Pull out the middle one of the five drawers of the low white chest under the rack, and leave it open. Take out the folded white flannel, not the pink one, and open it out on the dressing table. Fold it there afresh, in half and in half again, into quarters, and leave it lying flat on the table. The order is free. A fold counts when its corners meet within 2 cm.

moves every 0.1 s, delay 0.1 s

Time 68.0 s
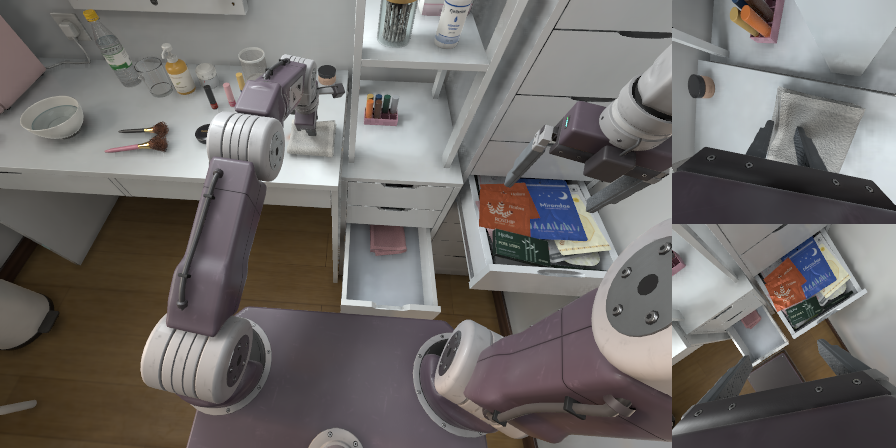C559 R586597322507598516591500458110e549537256 L487650424504588548491548413036e470579330

hold
hold
L498481492498500500503
L495464485497500500515
L488459478496500500500
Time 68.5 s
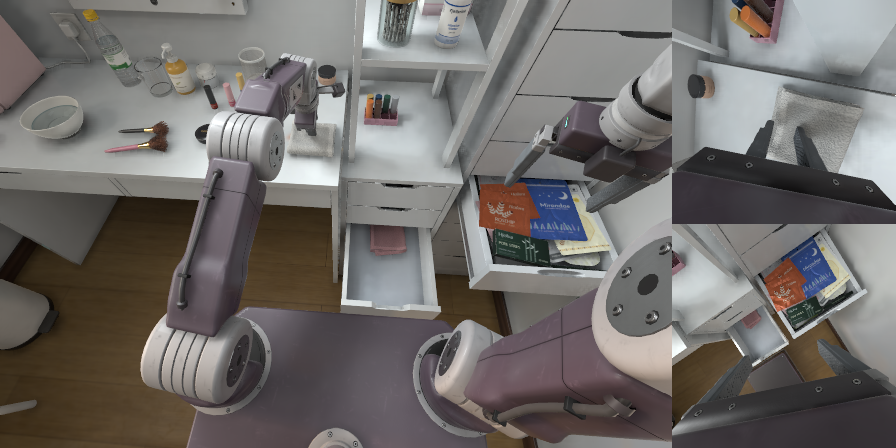C559 R586597322507598516591500458110e549537256 L486647423504588547491547412036e470577329

L481464473494500500514
L476468471493500500500
L473471471494500501515
L473472470494500501500
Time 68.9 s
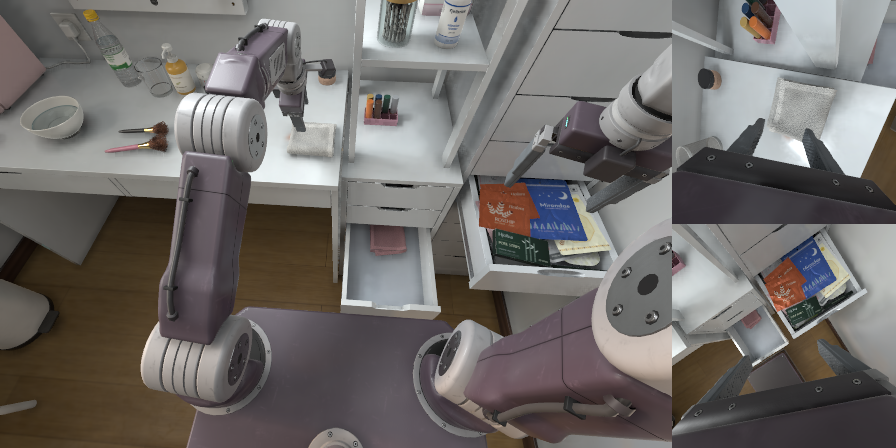C559 R586597322507598516591500458110e549537257 L479632414504591541491541409065e466565323

L475473471494500501500
L484482480
L493493492498500500500
hold
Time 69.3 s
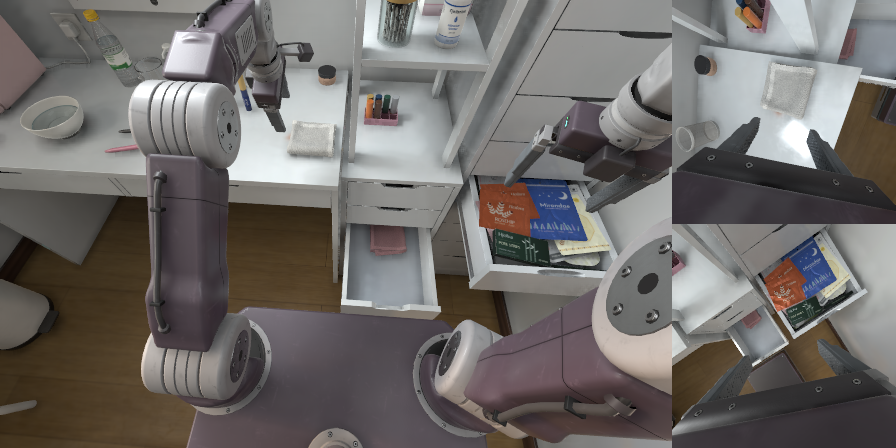C559 R586597322507598516591500458110e549537257 L470622404503594535491535407080e462557316

hold
L500499499
L508508499499500500468
L522524501498500500500
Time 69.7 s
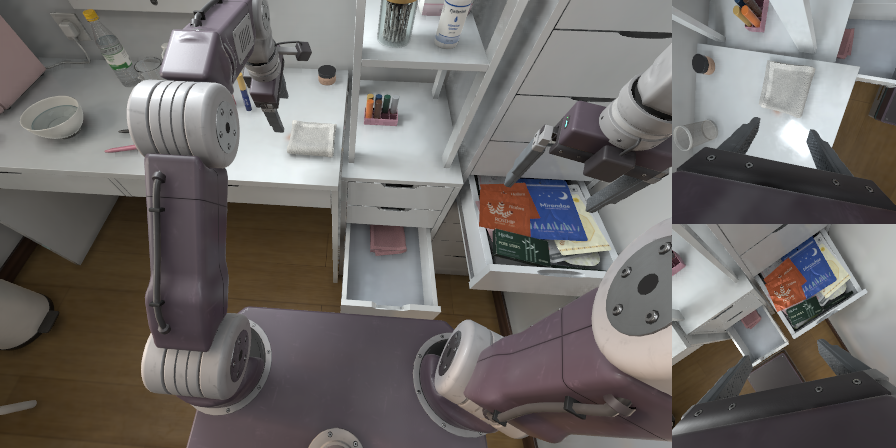C559 R586597322507598516591500458110e549537256 L470622403503594534491534407080e461557317

L533537502497499500460
L537541502497499501460
L533539502498500500460
L524534501499500500500
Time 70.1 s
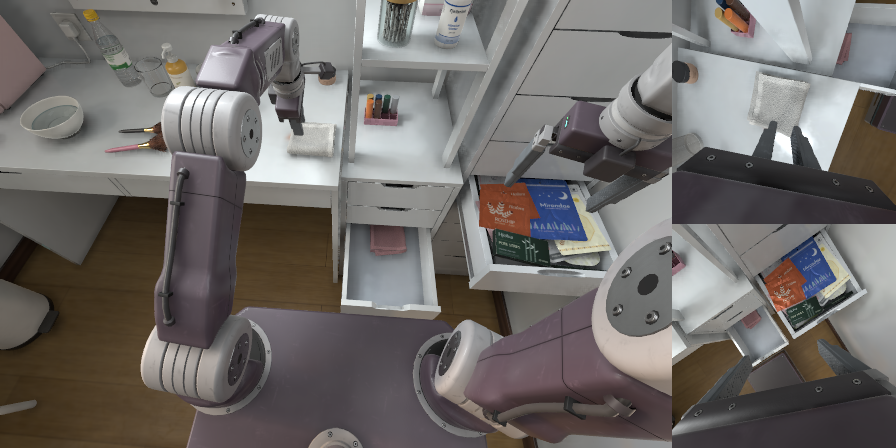C559 R586597322507598516591500458110e549537256 L482635404502595530491530405022e468563321

L514529500
L506524500
L501516502
L500507505
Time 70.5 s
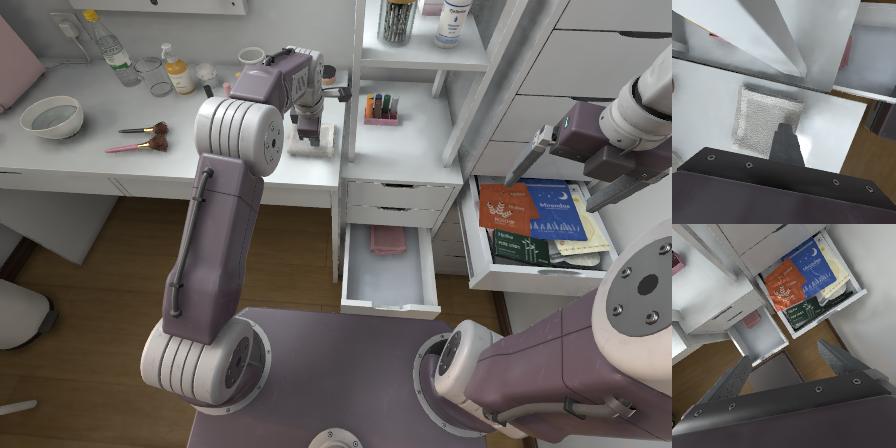C559 R586597322507598516591500458110e549537256 L489649405502596529491529405000e472569324

L500500509
L500499510
L499492508
L499479503
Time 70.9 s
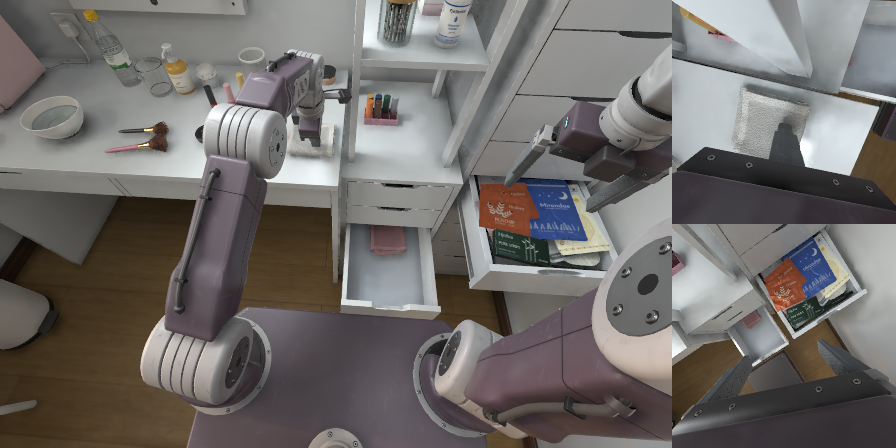C559 R586597322507598516591500458110e549537256 L489651408502596529491529405000e472574327

L494469498500500500522
L485465494501500500500
L476464492502500499540
L470464490502500499540
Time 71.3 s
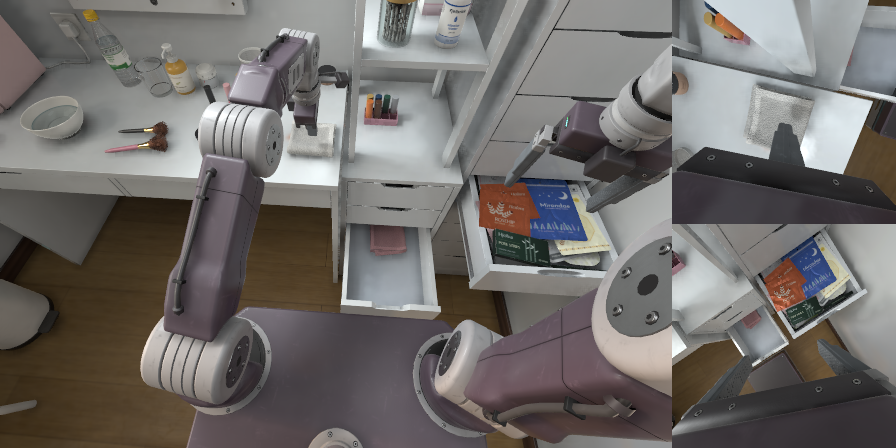C559 R586597322507598516591500458110e549537256 L486640408502595530491530405000e470571326

L466465489502501500540
L466465488503501500540
L474473491
L487486495
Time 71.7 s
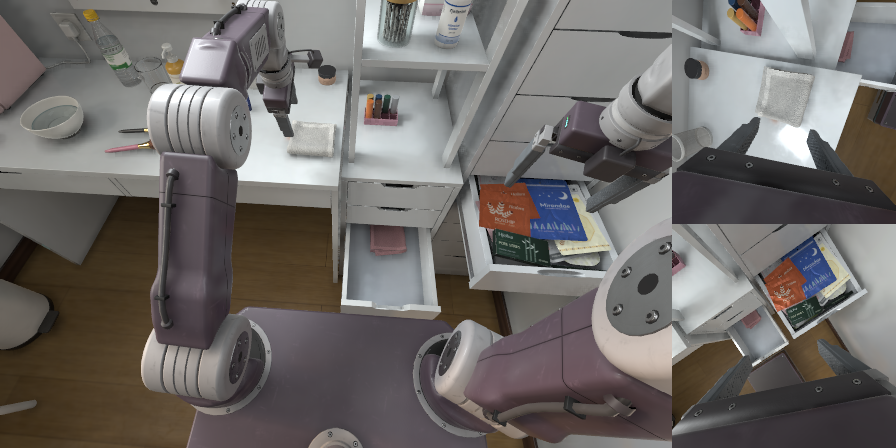C559 R586597322507598516591500458110e549537257 L473625404504594534491534406080e463559318

hold
hold
L500500499
hold
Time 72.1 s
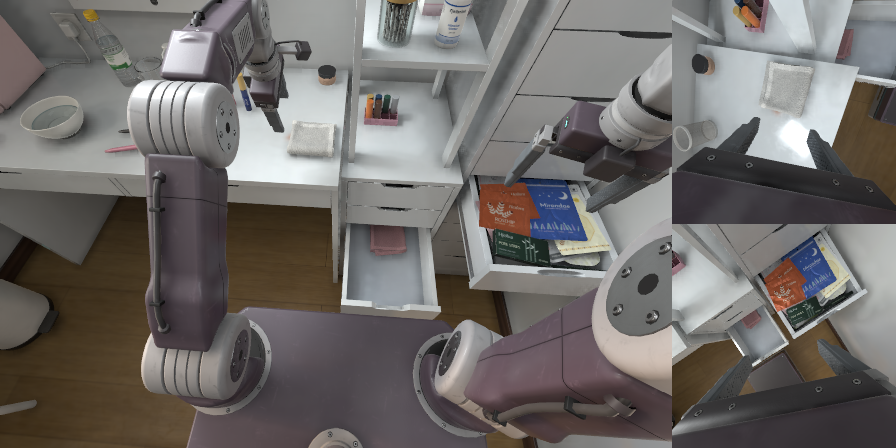C559 R586597322507598516591500458110e549537257 L470622403504594534491534406080e461558317

hold
hold
hold
hold
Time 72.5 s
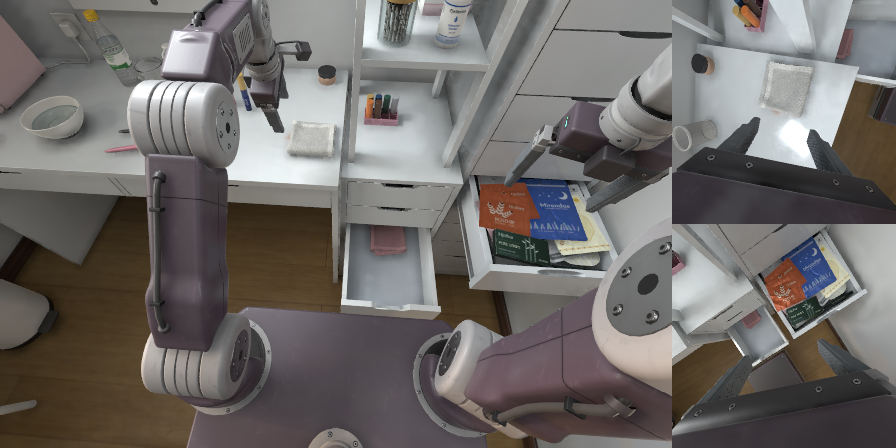C559 R586597322507598516591500458110e549537257 L470622403504594534491534406080e461557317

hold
hold
hold
hold
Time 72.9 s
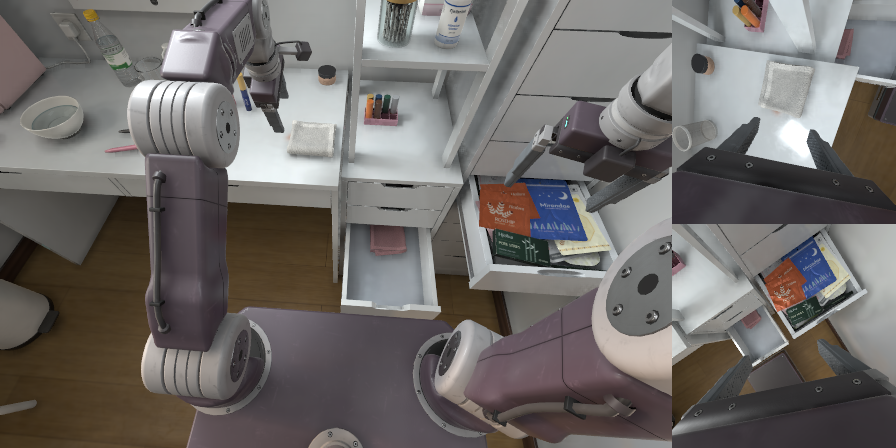C559 R586597322507598516591500458110e549537257 L470622403504594534491534406080e461558317

done
